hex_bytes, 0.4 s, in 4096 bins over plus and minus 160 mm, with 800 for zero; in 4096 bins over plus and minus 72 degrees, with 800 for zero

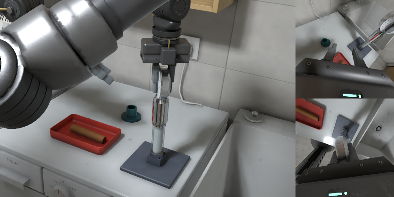R 58 367 781, 1 100 0, 99 -1 16, 24. L -90 391 893, 74 64 19, 24 0 -97, 50. Base. Camera 608, 3 46 89, 100 -6 0

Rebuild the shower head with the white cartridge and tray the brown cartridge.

8008027F8808802D2ADEA8008008008008008008C5800800800
